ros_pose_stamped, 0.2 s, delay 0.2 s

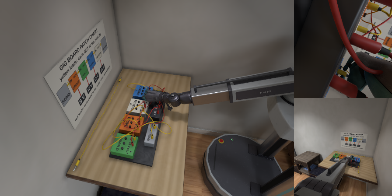R 839 47 85, 58 -75 -34, 79 61 -1, 0, tips 17 32 104, 19 62 103, 7 32 71, -8 29 65, -17 31 57. Base. Camera 548 820 902, 25 -64 -72, -94 -35 -1
pose: {position: {x: 0.8393, y: 0.0471, z: 0.0847}, orientation: {x: 0.356, y: 0.735, z: -0.257, w: 0.516}}
gripper: {position: 0.0004}
thumb: {thumb_x: 0.0168, thumb_y: 0.0317, thumb_z: 0.1044}
index: {index_x: 0.0186, index_y: 0.0621, index_z: 0.1034}
middle: {middle_x: 0.0069, middle_y: 0.0321, middle_z: 0.0714}
ring: {ring_x: -0.0075, ring_y: 0.0286, ring_z: 0.0649}
little: {little_x: -0.0172, little_y: 0.0314, little_z: 0.0567}
base: {forward: 0.0000, left: 0.0000, turn_left: 0.000}

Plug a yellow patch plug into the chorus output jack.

pose: {position: {x: 0.8392, y: 0.0471, z: 0.0844}, orientation: {x: 0.357, y: 0.735, z: -0.257, w: 0.517}}
gripper: {position: 0.0095}
thumb: {thumb_x: 0.0168, thumb_y: 0.0269, thumb_z: 0.1035}
index: {index_x: 0.0172, index_y: 0.0678, index_z: 0.1048}
middle: {middle_x: 0.0060, middle_y: 0.0352, middle_z: 0.0836}
ring: {ring_x: -0.0082, ring_y: 0.0313, ring_z: 0.0766}
little: {little_x: -0.0174, little_y: 0.0311, little_z: 0.0653}
